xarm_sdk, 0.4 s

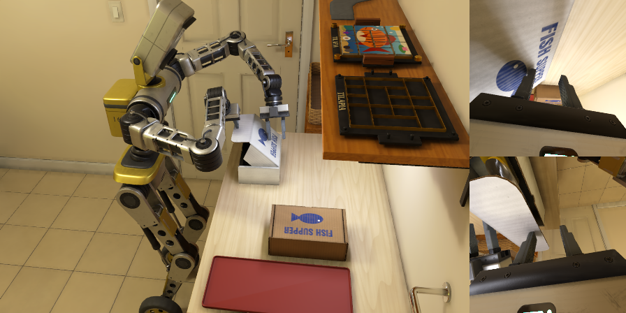R 315 35 192, 10 51 -86, -99 -3 -14, 44. L 494 51 143, 14 -49 -86, 99 4 14, 43. Base. Camera 588 -1382 1060, -15 80 -57, 99 15 -4
right.set_servo_cartesian([315.4, 34.7, 191.6, -170.7, 29.8, -83.4])
right.set_gripper_position(343)
left.set_servo_cartesian([493.7, 51.3, 142.6, 170.8, 29.6, 87.6])
left.set_gripper_position(336)
base.move(0.0, 0.0, 0.0)

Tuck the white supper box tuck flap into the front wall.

right.set_servo_cartesian([324.1, 35.5, 144.7, -170.7, 29.8, -83.9])
right.set_gripper_position(344)
left.set_servo_cartesian([488.4, 51.0, 137.9, 170.8, 29.7, 87.1])
left.set_gripper_position(339)
